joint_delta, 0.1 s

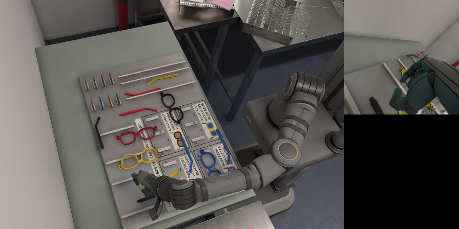R joints -51 92 -92 56 52 67 76, 643 84 66, 18 -8 -98, 34 -93 14, 8, tips 15 25 90, 15 54 92, 5 37 62. Torso joints 569. Base. Camera 755 419 1088, -25 -46 -85, -93 35 9

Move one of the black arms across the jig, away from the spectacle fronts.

R506501501452495658608501t500500500i500500500m500500500 B500500500
